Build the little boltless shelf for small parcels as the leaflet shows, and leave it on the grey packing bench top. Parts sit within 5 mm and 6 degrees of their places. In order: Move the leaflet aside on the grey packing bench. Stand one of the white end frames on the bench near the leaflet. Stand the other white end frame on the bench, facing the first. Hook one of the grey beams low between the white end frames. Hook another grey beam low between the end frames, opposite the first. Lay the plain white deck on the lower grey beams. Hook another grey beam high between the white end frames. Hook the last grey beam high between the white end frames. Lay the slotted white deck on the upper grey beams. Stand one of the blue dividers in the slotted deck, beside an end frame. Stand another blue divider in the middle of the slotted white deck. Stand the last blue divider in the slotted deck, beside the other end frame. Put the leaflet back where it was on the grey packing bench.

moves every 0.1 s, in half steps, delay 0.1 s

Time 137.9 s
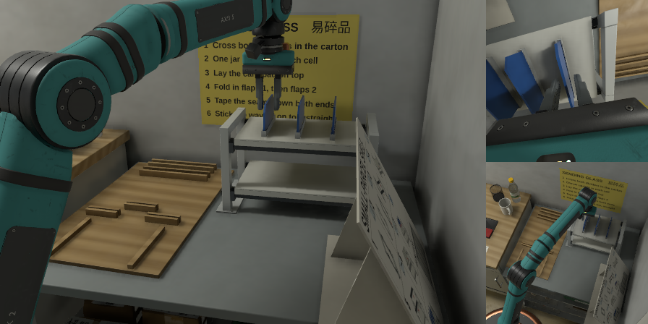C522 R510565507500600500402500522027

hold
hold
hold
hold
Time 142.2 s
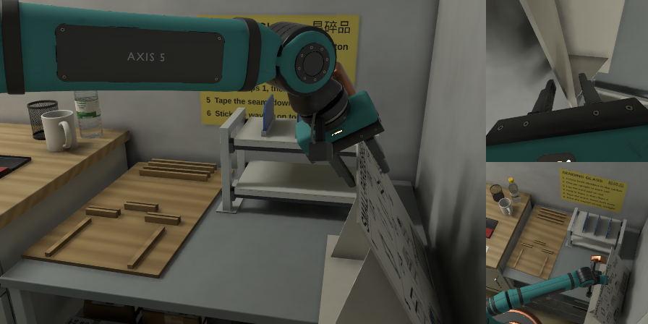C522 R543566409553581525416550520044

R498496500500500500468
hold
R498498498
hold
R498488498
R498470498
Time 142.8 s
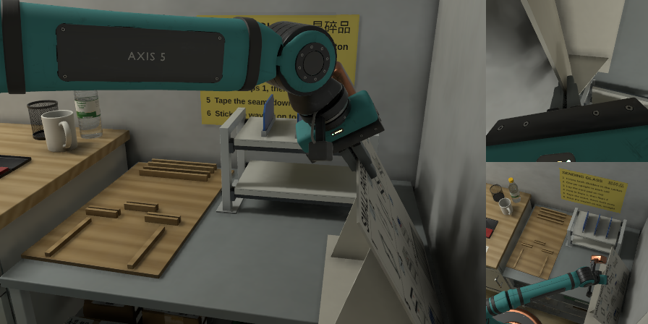C522 R543566409553581525416550520003

R498454498
R498454498
R498464498
hold
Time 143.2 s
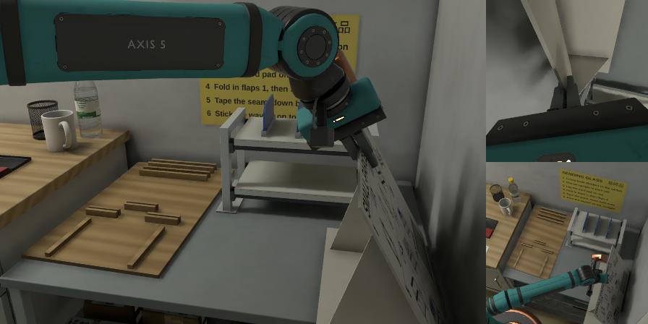C522 R543560409553581525415549520003

R498488498
hold
hold
hold
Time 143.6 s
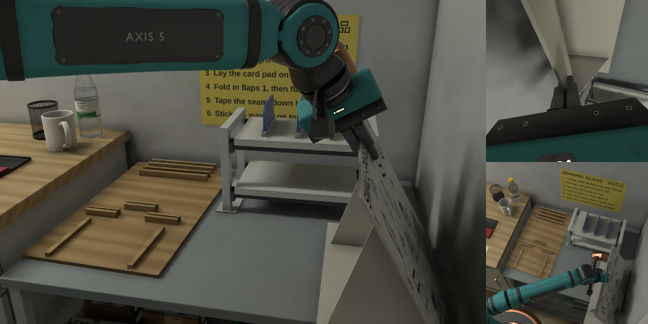C522 R543558409553581525415549520003

R479496515499512496500
R460496532499528496500
R437496552500544498500
R427496562502552499500
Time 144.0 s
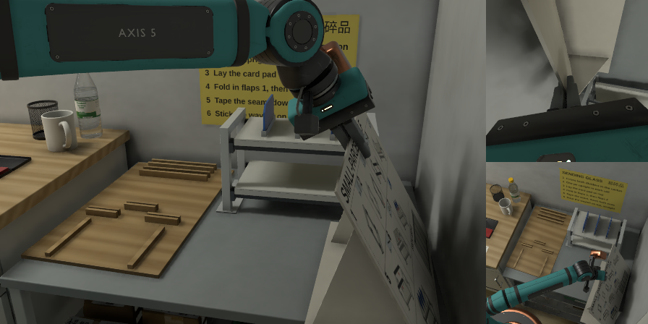C522 R537558413557581516419550531003

R426498565502558499500
R430496562503560496500
R440496555502560496500
R449496548503560498500
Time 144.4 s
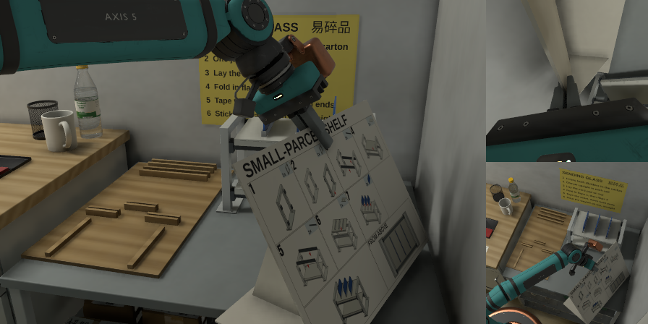C522 R527558423559581498434550555003

R463496542501560499500
R473496538501562499500
R488498533500562500500
R496500530501562498500
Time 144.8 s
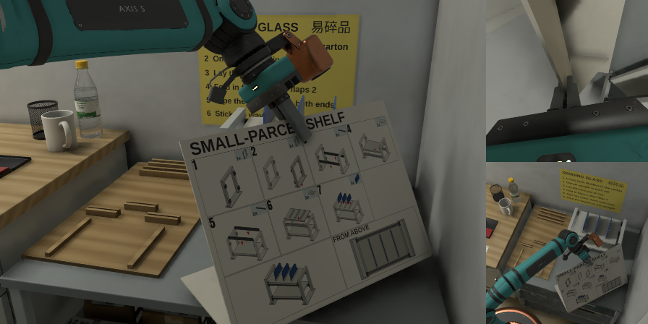C522 R520558431554581476459550576003

R506500525501562498500
R509502522501560498500
R514504518500560500500
R516508517500558500500
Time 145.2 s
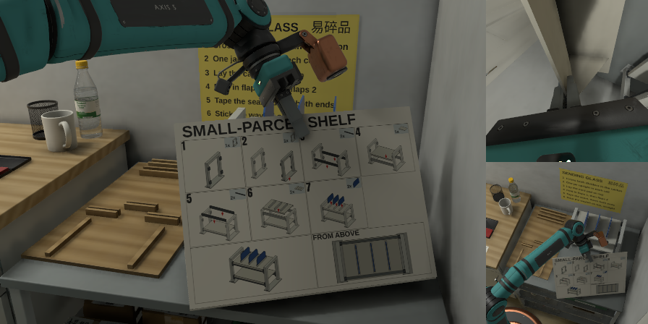C522 R521559436542581458490550586003

R515516513498552500500
R512524510498540500500
R506530503498524500500
R502530500
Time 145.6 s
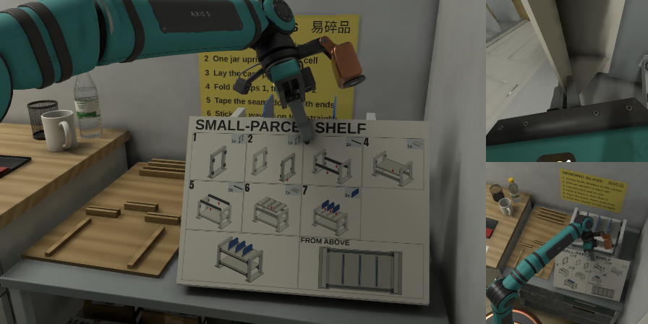C522 R523562438527581447516550585003

R500520498
R498510498500500500540
R498502498500500500540
R498500498500500500529
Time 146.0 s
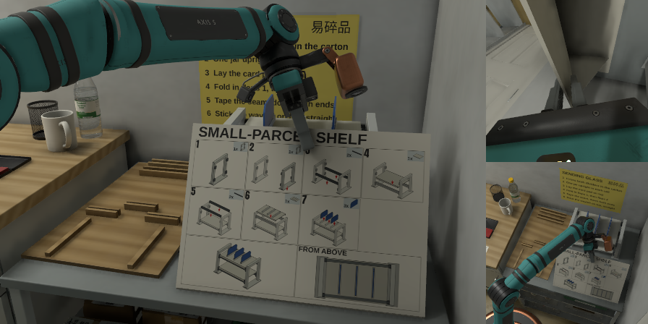C522 R524566438526581447518550585026

hold
hold
hold
R503472514
R503446524
